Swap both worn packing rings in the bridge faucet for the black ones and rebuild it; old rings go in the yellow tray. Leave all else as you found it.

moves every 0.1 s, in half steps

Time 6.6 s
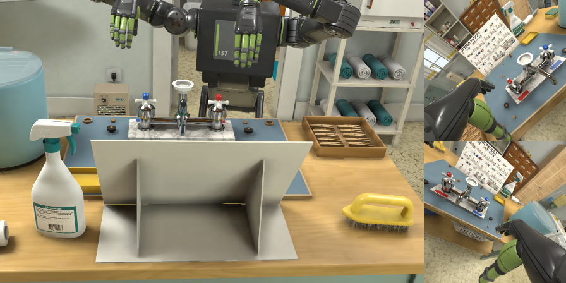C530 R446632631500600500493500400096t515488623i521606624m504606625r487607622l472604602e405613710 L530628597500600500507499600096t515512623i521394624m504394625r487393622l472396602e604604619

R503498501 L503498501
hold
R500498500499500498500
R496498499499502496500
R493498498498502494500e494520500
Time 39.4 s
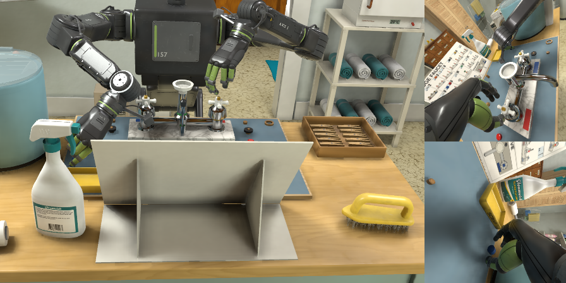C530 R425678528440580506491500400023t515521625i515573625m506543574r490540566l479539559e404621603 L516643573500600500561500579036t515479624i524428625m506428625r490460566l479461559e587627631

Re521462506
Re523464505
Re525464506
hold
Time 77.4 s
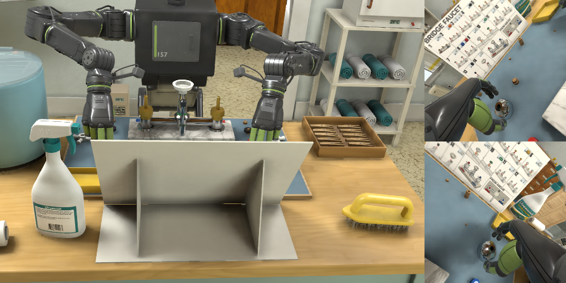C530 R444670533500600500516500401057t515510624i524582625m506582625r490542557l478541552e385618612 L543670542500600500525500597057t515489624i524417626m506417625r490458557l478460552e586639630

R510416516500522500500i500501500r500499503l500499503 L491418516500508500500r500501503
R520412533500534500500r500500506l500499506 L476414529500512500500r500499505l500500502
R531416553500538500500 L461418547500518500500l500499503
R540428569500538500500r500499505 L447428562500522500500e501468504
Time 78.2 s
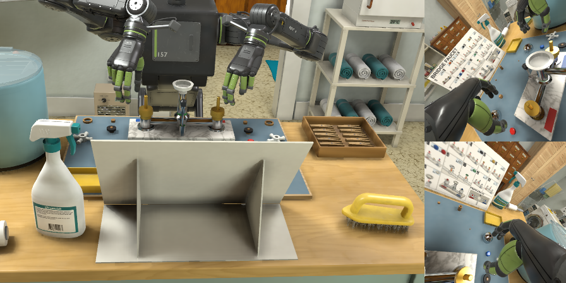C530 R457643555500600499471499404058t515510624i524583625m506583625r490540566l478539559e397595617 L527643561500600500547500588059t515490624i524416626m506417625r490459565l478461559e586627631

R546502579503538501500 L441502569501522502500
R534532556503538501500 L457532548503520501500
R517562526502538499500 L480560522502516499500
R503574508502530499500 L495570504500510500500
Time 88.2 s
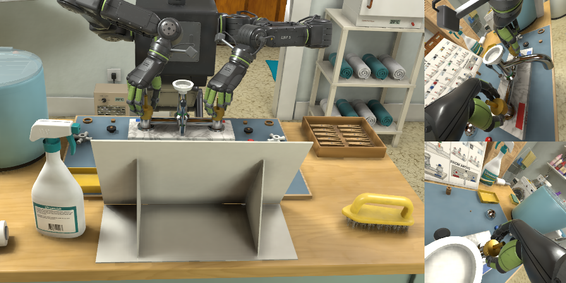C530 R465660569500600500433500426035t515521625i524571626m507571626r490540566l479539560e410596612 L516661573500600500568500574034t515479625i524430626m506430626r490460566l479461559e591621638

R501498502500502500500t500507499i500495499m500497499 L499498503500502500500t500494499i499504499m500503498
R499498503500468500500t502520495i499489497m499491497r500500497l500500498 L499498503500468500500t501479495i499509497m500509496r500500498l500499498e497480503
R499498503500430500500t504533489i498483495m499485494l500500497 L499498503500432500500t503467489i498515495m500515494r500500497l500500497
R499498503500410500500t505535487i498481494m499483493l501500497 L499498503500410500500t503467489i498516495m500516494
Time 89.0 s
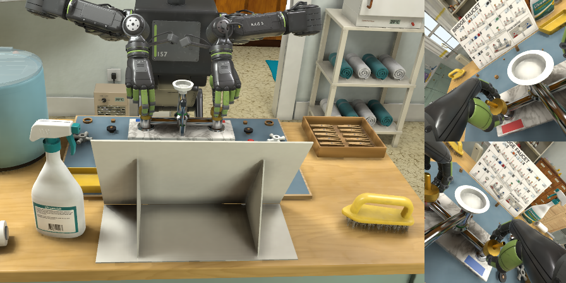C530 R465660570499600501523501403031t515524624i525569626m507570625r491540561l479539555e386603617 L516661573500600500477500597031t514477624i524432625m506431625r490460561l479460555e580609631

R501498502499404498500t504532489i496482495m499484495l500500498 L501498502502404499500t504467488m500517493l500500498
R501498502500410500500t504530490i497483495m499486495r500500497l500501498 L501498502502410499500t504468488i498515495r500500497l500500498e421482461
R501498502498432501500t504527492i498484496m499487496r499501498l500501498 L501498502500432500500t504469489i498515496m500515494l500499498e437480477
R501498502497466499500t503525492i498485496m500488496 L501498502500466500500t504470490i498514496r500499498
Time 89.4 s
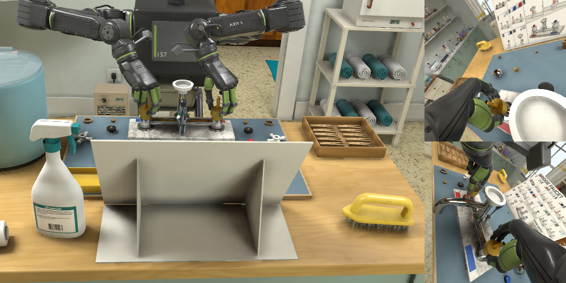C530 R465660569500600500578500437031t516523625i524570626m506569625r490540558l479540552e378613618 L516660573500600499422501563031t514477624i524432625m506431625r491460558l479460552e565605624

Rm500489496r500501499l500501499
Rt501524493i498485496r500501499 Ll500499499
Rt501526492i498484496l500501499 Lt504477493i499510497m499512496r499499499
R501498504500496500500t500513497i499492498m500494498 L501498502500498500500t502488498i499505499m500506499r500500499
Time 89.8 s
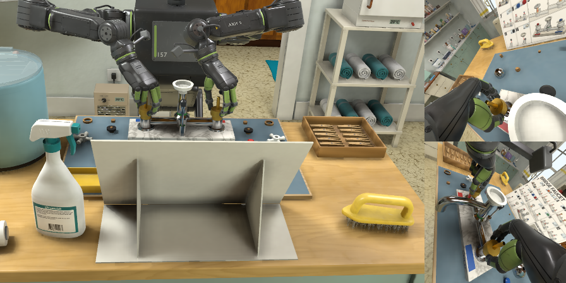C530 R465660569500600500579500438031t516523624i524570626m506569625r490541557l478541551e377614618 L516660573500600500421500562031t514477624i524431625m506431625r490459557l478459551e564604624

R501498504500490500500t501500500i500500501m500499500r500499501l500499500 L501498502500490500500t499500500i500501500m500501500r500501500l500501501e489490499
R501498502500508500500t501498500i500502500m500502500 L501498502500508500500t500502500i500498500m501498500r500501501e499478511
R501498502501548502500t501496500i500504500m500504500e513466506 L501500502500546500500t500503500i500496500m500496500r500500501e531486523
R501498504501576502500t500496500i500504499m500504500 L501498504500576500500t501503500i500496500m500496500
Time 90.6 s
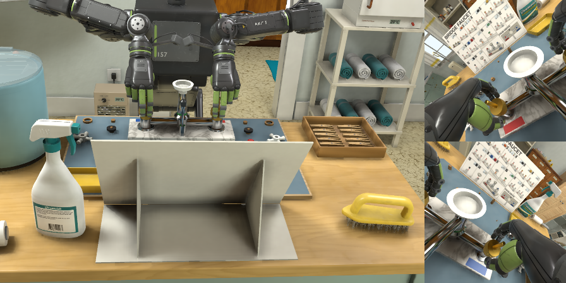C530 R465660570500600501511501401042t517518625i524575626m506575626r490540558l478540552e389601617 L516661573500600501490499600041t514482624i524427626m506426626r491459558l478460552e581608633

R500498500498602501500i500499500r500499504 L501496502498600501500
R501498502500596500500t499502500r500500506l500499506 L501498502498594501500r500500503
R499498503500586500500 L500498500499584503500r500500502l500500502
R499500503501554502500l500500503e554490492 L500498500499552503500t500499500r500500502l500500502
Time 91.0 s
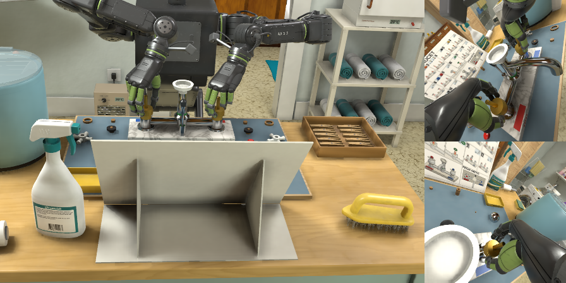C530 R465660569500600499444500417040t516519625i524574626m506574626r490540564l479539558e407595613 L516661573500600500556500583040t515481624i524427626m506426625r491460563l479461557e591617638

Rr500500502l500500502 L498496501
Rr500500501 L497496503500504500500r499500502l500500502
hold
hold
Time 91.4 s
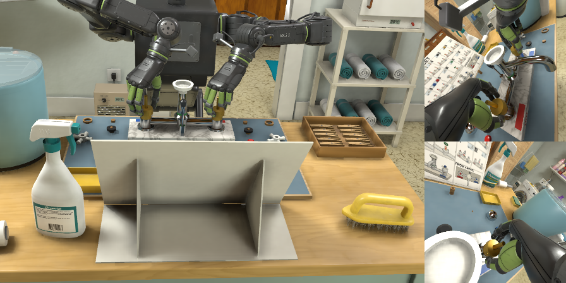C530 R465660569499600499437499422039t516520625i524574626m506574626r490540566l478539559e410594613 L516660573500600500564501577039t515480624i524427626m506426625r490460566l479461560e591618638

R501498502500508500500t499505500i500494500m500494500 L500498500500506500500t500495500i500506500m500505501
R499498503500514500500 L500498500500512500500m500509501
R498498501500512500500t500505500i500493500m500499500 L499498503500512500500t500495500i500506500m500505500
R499498503502502499500t501506499i499496499m500496498 L499500503500502500500t500498499i499502499m500501499
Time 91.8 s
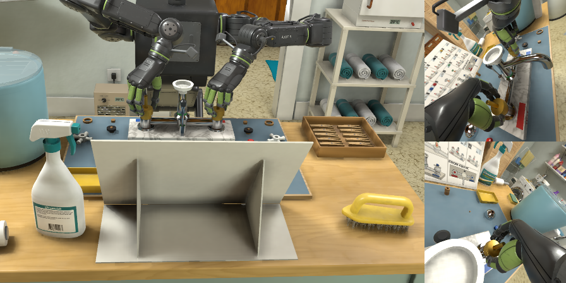C530 R465660569499600500432499427034t514522625i524570626m506572626r490540566l478539559e412595613 L516660573499600500568501573034t515479625i524430626m506430626r490460566l479461560e591619638

R499498504502468499500t502520495i499491497m500490496r500501498l500501498 L499500504502468499500t501485497i499508498m500505497r500500499l500500499e498478505
R499498504499434498500t504531489i498485495m499483493r500500497l501501497 L499500504502434499500t502472492i498514496m500512495r500500497l501500497
R497498503497416499500t502527491i498486496m499485495 L497498503499416498500t504465487i497520494m499517493
R497496503500406500500r500500497l501501497 L496498501500408500500r500500497
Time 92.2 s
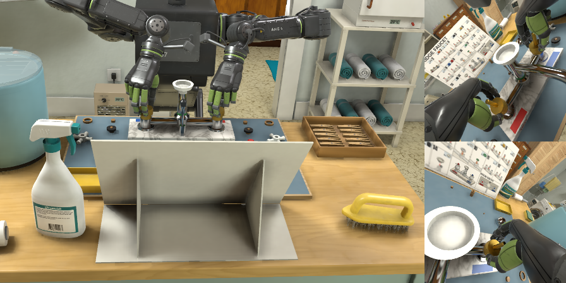C530 R465660569500600500466500406030t517525624i524569625m506571625r491540563l479539557e401596614 L516661573500600500535500594030t513476624i524430625m506431625r490460564l479461557e589613638

R498496501500402500500t501528491i498485496m500484495r500500497e412530522 L496498501500402500500t506466488i497521494m499517494r500500497l501500497
R498498501500400500500t501531489i498483495m500483494l500500498 L498498501500398500500
R498498501499398498500t501533487m500483493r500500497l500500498 L498498501499398498500t507466487r500500497
R498498501499404498500i498483495l500500498 L498498501499404498500t507467488i497519494m500515494r500499497l500500498
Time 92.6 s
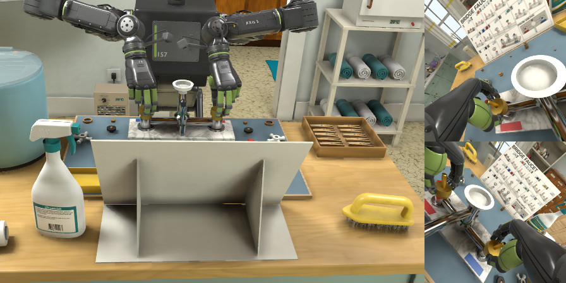C530 R465660570500600500546501411030t517525624i524569625m505570625r491540560l479540554e384604618 L516660573500600500455500589030t513476624i524431625m506432625r490460560l479461555e576606630

R498498501499410498500t501532488m500483494r500501497l500501498 L498498501500410500500t507469489i497517495m500513495l500500498
R500496500499426498500t500532488l500501498 L498498501500426500500t507471490i498516495r500499497l500500498
R500496500499460498500 L498498501502458499500t506472491m500512496l500499498
Rt500531489i498485495m500484494r499501499 Li498515496r500499498
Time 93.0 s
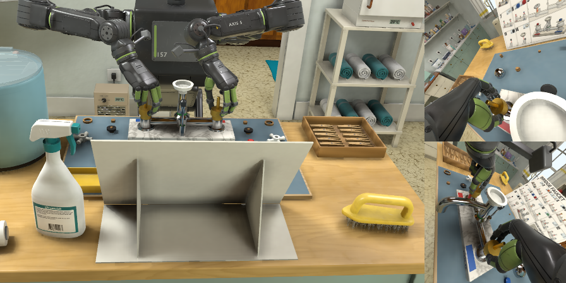C530 R465660570500600500579500438030t517524624i524569625m505570625r491541557l479541552e378613619 L516660574500600500421500562030t513477624i525431625m506432625r490459557l479460552e564604624

R500498500500498500500t499530489m500485494l500501499 Lt507473491
Rt499529490i498486496r499501499 Lm500511496r500499499l500499499
Rr500501499
R500498500500498500500t499518495i499492498m500491497 L497498499500498500500t504483496i499509498m500507498e494494500
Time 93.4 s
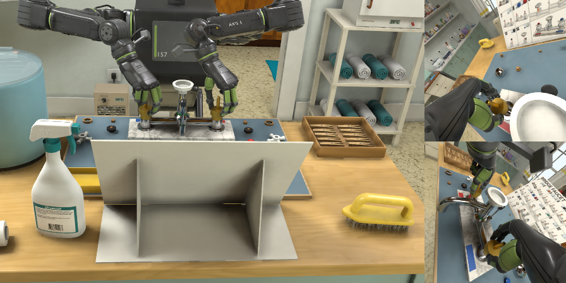C530 R465660570500600500579500439030t516524624i524569625m505570625r490542556l478542551e378613619 L516660574500600500421500562031t514477624i524431626m506432625r490458556l478459551e564604624

R500498500500492500500t500503500i500498500m500498500r500500501 L497498499500492500500t500497500i500502500m500501500l500501501e487488500
R500498500500504500500t500498500i500502500m500502500r500499501 L497498499500504500500t500502500i500498500m500498500e498488505
R500498500500540500500t500497500i500504500m500504500 L498498501500540500500t500503500i500496500m500496500e529496516
R500498500500570500500t500497500i500504500m500504500 L499498503501572502500t501504500i500495500m500495500
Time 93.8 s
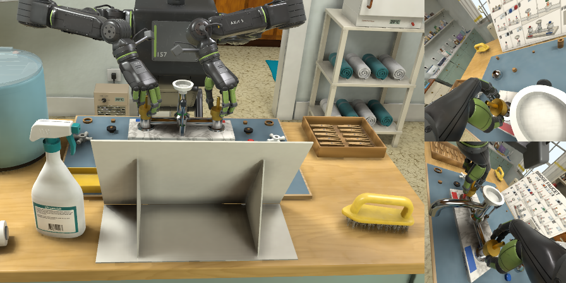C530 R465660569500600500567500426037t516521624i524572625m505573625r490541557l478542551e378611619 L516660573500600500433501574037t513480624i524428626m506428625r490458556l478460552e565602625

R501498504500586500500t500498500m500503500 L501498504501586502500
R503498503500592500500m500501500 L501498504500592500500m500499500r500501501e577526539
R503496503500598500500t500499500m500499500r500500502l501498502 L501498504500598500500t501500500i499500500r500501504l501500502
R501498502500602500500t499499500l500499503 L501498502500602500500t501499500l501501505e571538541
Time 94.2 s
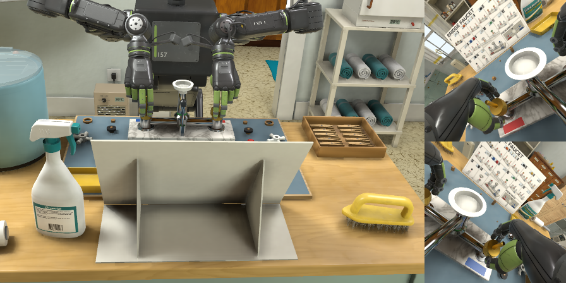C530 R465660569500600500514500401040t516519625i524573625m505575626r490541557l478542551e388602617 L516660573500600500486500599042t513482624i524425626m506426625r490459558l478460552e581608633

R501498502500602500500t499500500i499500500m501499500r500499506l500499503 L501498502498602501500r500501507l501501504
R501498502501598502500r500499504l500499505 L500496500498598501500t501499500
R501498502501590502500 L500498500501590502500t501499500r500500504l500500502
R501500502501560502500r500500502l500500503 L498496501499558503500i500501500r500500502
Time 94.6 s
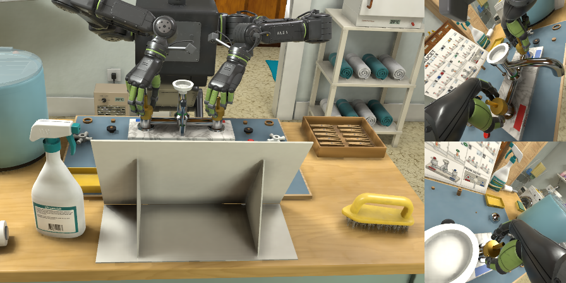C530 R465660569500600499441499419039t515519625i523573625m506574626r490540563l478540557e406596613 L516661573500600500559500581040t515481624i524426626m506426625r490460564l479461557e590616638

R499500504r500500502l500500502 L498496501499524503500r500500502l500500502
R496498506502504499500r500500502
Rr500500502 L497498503l500500502
R499498503500500500500t500504500i500496500m500496500r500500502l501499501 Lt500496500i500505500m500504500
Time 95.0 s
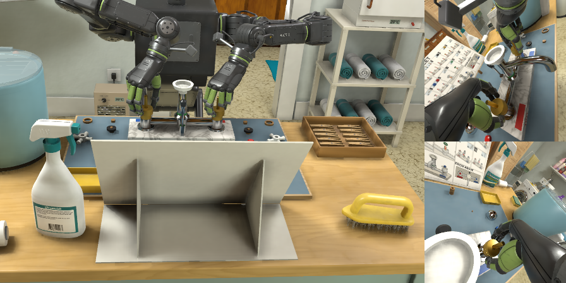C530 R465660570500600500437500422039t515519625i523573625m506574626r490540565l478540559e409596612 L516660573500600500563500577039t515481624i524427626m506426625r490460566l478461559e591618638

R500500500500506500500t500506500i500495500m500494500 L500500500500504500500t500495500i500506500m500505500
R500500500500512500500i500495500 L500498500500512500500t500495500i500506500m500505500l501500500
R501500502500512500500t500504499i500498499m500498499 L499498503500512500500i500503499m500502499
Rt502518496i499492498m500492497r500501498l500500499 L499498503500506500500t501483496i499509497m500507497r500500498l501500498
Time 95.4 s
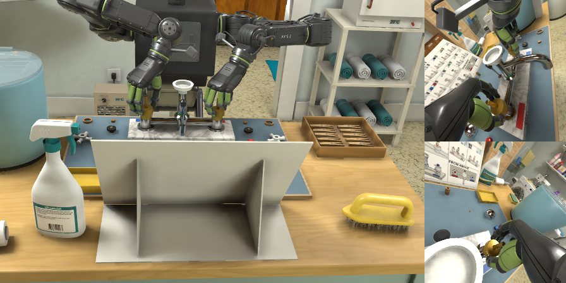C530 R465660569500600500432500427034t514522625i524571625m506571626r490540566l479539559e411596612 L516660573500600500568500573034t515479625i524430626m506430625r490460566l479461559e591619638

R499498503500476500500t504530490i498486496m499486494r500500497l500500497 L499498503500476500500t502470490i498515495m500513495r500500497l500500497e497482503
R499498503500440500500t505535487i498483495m499482493l501500497 L499498503500440500500t503464487i498518495m499516494l501500497
R499498503500418500500i498483495r500500497 L499498503500418500500i498518495r500500497l501500497
R498496501500408500500i498481495r500500497l501501497e416518520 L498498501500408500500i497519494m499517493r500500497
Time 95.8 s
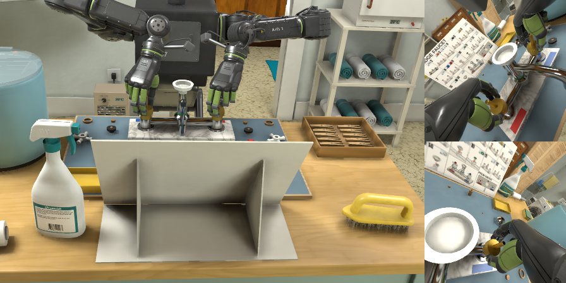C530 R465660570499600500463500407031t515524624i523570625m506570625r490540563l479539557e401597614 L516660573500600500538500593031t515476624i524431625m506430625r490460563l479461556e589614638

R500498500499404498500 L498498501500404500500l500500498
R500498500499400498500r500500497 L500498500500400500500r500500497l500500498
R501498502500398500500r500500497l500500498 L500498500502398499500
R501498502498404501500e442542516 L500498500500402500500t503468488i498518495m500516494r500500497l500499498
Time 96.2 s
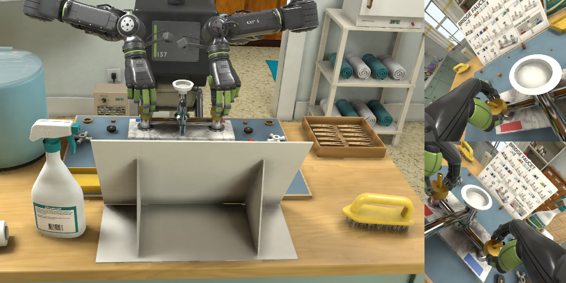C530 R465660570500600500543500410031t516524624i523570625m505569625r491540559l479540553e384605618 L516660573500600500458500591031t515477624i524431625m506430625r491460559l479461554e577606630

R501498502500408500500 L501498502500408500500
R503498501500420500500t503533488i498483495m500485494r499501498l500501498 L503498501500420500500
R503498501497452499500 L501498502500452500500t504469489i498516495m499515495r499499499l500499499
Rt502532488
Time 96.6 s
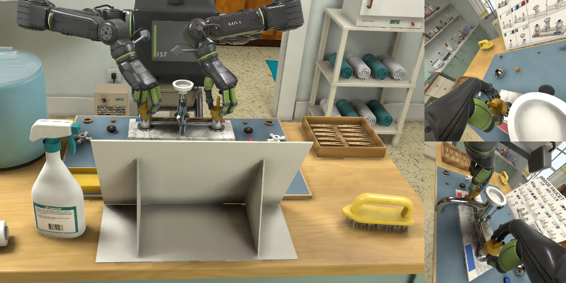C530 R465660569501600500579499438031t517524624i523570625m505569625r490541557l479541551e378613618 L515660573501600499422501562031t513477624i524432625m506430625r490460558l479459552e564603624

L503498503501498502500l500499499
Rt501531489i499483495m500486495r500502499l500501500 Lt506470490i497515496r500499499l500499499
R503498503500498500500t501523493i499488497m500490496r500501500 Lt504478494i498510497m500510497
R503498503501492502500t500507499i500497499m500497499l500501500 L501498502500494500500t500493499i499503499m500503499
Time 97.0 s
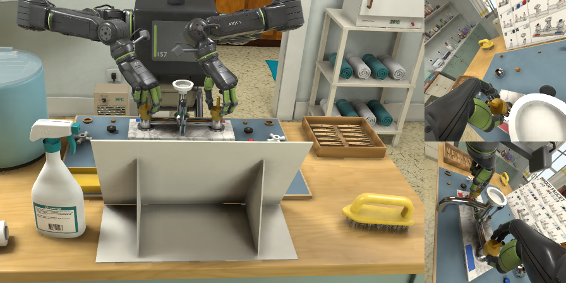C530 R465660569501600500579499439031t516523624i523570625m505569625r490542556l478542551e377613619 L516660573500600500421500562031t514477624i524431625m506430625r490459557l478458551e564604624

R503498501501498502500t501499500i499502500m500501500r500499500l500499500 L501500502500496500500t499501500i501499500m500498500r500501501l500501501
R501498502500530500500t501497500i499504500m500503500r500499500 L501500502500530500500t499503500i501497500m500496500e521498512
R501498504500566500500t501497500i500504500m500504500 L501498504500566500500t500504500i500496500m500496500
R504498505498584501500i500503500 L504498505500584500500m500497500
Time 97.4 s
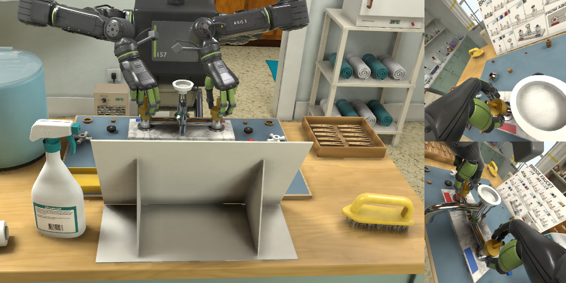C530 R465660570500600500558500419039t517520624i523574625m505573625r490541557l478541551e379610619 L515660573500600500442500582039t513481624i525428625m506426625r490460558l478459552e568604626

R503498503499592503500t500498500i500501500e551446493 L503498503500592500500t500503500m500500499
R502498499500598500500i500499500 L503498501500596500500t500501500i500499500m500501500r500500502l501500502e576530542
R502496499500602500500t500499500r500500501 L501498502500600500500t501499500i500499500r500500504
R500496500500602500500t499500500r500499502l501498502 L499496503501602502500r500501504l501501505
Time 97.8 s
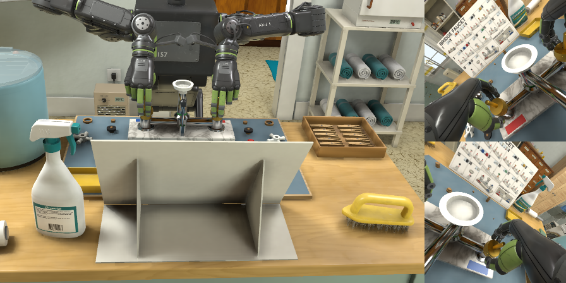C530 R465660569501600500490500401040t517518624i523574625m505574625r490541557l478541551e392599617 L516660573501600501511499599041t514482624i525426625m506426625r490460560l479459554e584610634

R498498501501598502500m501500500r500500505l501499505 L501498502499598503500i499500500r500499504l500501503e548542530
R499500503501592502500t499501500i501500500r500500504 L500496500499592503500t501499500r500499504l500500503
R499498503501568502500t499501500r500500503l500500503 L498496501498568501500l500500502
R499498503501532502500r500500502l500500502 L498496501498532501500r500500502
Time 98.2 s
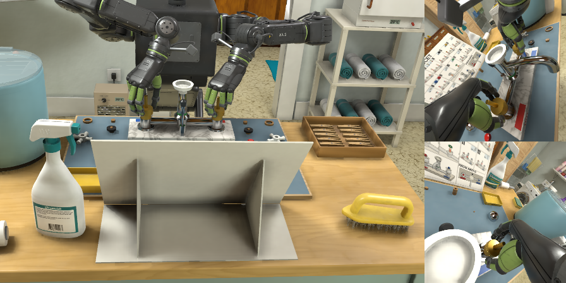C530 R465660569500600500438500422039t515519624i524574625m506574625r490540562l478539556e408596613 L516660573500600500563500578039t515481624i524426625m506427625r490459565l479460558e591618638

Rr500500502l500500502 Lr500500502l500500501
Rr500500502 Ll500500501
Rr500500502l500500502 Lr500500501
Rr500500502
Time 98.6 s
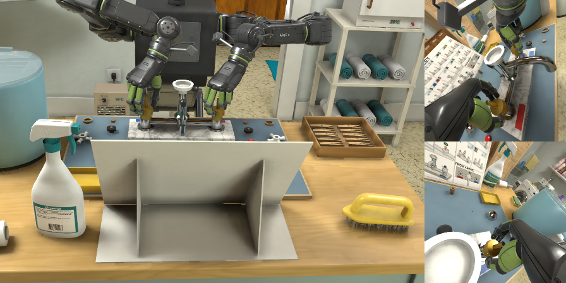C530 R465660569500600500437500422039t515519624i524574625m506574625r490540564l478539558e409596613 L516660573500600500563500577039t515481624i524426625m506427625r490459566l478460559e591618638

R499500503500502500500t500505500i500495500m500495500r500500502l501500502 Lt500495500i500505500m500505500l501501501
R499500503500508500500 L498498501500506500500
R498498501500512500500t500505500i500495500m500500501 L499498503500512500500t500495500i500505500m500505500
R499498503500512500500t500501500i500499500m500499500e513494500 L499498503500512500500t500498500i500501500m501500500
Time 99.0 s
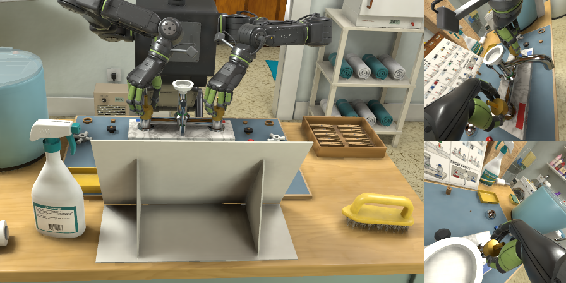C530 R465660569500600500433500425034t515522625i524570626m506572626r490540566l479539560e411596612 L516660573500600500567500575034t515479625i524429626m506430625r490460566l479461560e591619638

R499498503500500500500t502515496i499493498m500492497r500500499l500500498 L499498503500500500500t501484496i499507498m500506498r500500498l500500498
R499498503500464500500t503528491i498487496m499485494r500500497 L499500503500464500500t503471491i498514496m500512495r500500497l500500497
R499498503499428498500t504535487i497483495m499482493l500500497 L497498503500430500500t504464486i498518494m499516493
R497496503499410498500r500500497l501500497 L497498503500412500500t504466488r500500497l501500497
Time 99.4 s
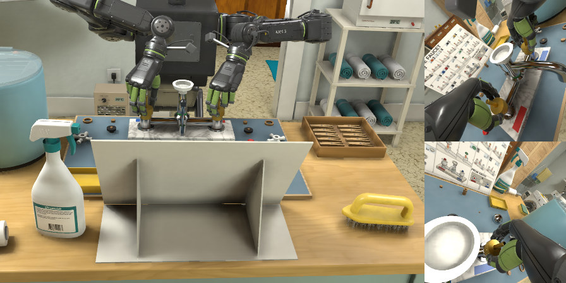C530 R465660569500600500453500412030t516525624i524569625m506571625r490540564l479539558e405596614 L516660573500600500547500588031t514476624i524430625m506431625r490460564l479461557e590616638

R496496501500404500500i498483495m500482493r500500497 L496498501500404500500t505466487i498519494m499517493r500500497
R496496501500402500500r500500497l501501498e412532522 L496498501500400500500m500517494l501499498
R498496501499400498500t501533487r500500497l500500498 L498498501500398500500r500500497l500500498
R498496501499398498500 L498498501500400500500
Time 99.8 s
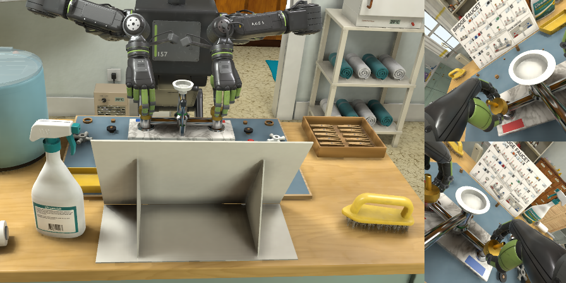C530 R465660570499600501532501405030t517525624i524569625m506571625r490540560l479540554e386602618 L516660573499600500468500595030t513476624i524430625m507431625r491460560l479461554e580608632

R498496501497404499500r500501497l500500498 L498498501500404500500i497518495m499516494r500500497l500500498e418472458
R500498500497410499500 L497498499502410499500t507467488r500499497l500499498
R500496500499432498500 L498498501501432497500t507468489i497516496m499515495
R500496500499466498500r499501498l500501498 L500498500499466498500t508469489m499514495l500499499
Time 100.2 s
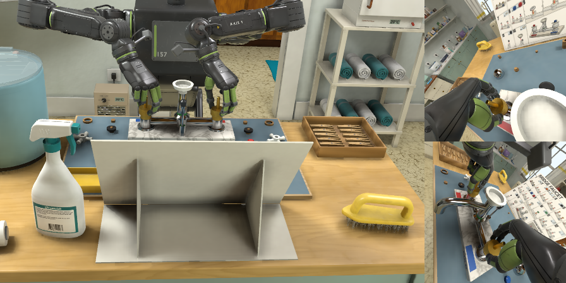C530 R465660570500600500578500438030t517525624i524569625m506571625r491541558l479540553e378612619 L516660574500600500423501563030t513476624i524430625m506431625r491459557l479460552e565604624

L500498500500490500500t508470490r499499499l500499499
R502496499500500500500t500532488 Lt507471490i498515496m500513495
Rr500502499l500501499 Lr499499499l500499499
Lt506472491m500512496r500499499
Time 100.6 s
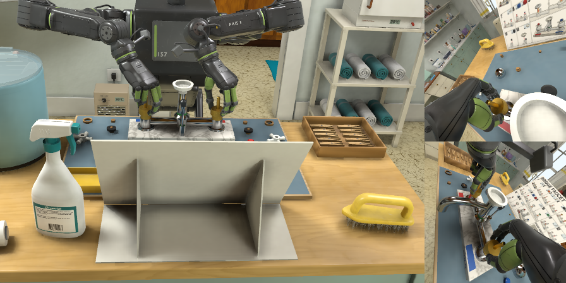C530 R465660570500600500579500439030t516525624i524569625m506571625r490542556l478541551e378613618 L516660574500600500421500562031t514476624i523430625m506432625r490458556l478459551e564604623

R500498500500498500500t500517495i499492498m500491497r500501500 L498498501500498500500t503485497i499508498m500506498
R500498500500492500500t501500500i500500501m500499500r500499500l500499501 L498500501500492500500t500499500i500500501m499500500r500500501l500501500e487488500
R500498500500510500500t500498500i500502500m500502500 L499500498500508500500t500502500i500498500m500498500r500501501e498476511
R500498500500546500500t500497500i500504500m500505500r500499500 L498500501502546499500t501504500i500496500m500496500e531486523
